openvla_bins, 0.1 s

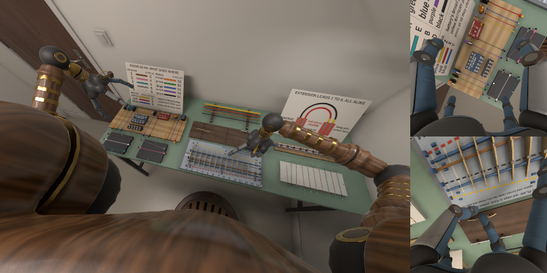R 284 83 823, 0 50 86, -22 -84 49, 8, tips 0 -14 179, 146 0 158, 0 14 179, -142 0 161. L -488 -201 776, 31 36 88, 79 42 -45, 195, tips 0 110 179, 110 0 179, 0 -110 179, -110 0 179. Base. Camera 1634, 0 -50 -87

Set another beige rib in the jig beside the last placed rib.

131 121 133 128 141 149 10 128 128 128 128 128 128 128 128 128 128 128 128 128 128 128 128 128 128 255 128 128 128 128 128 128 128 128 128 128 128 128 128 128 128
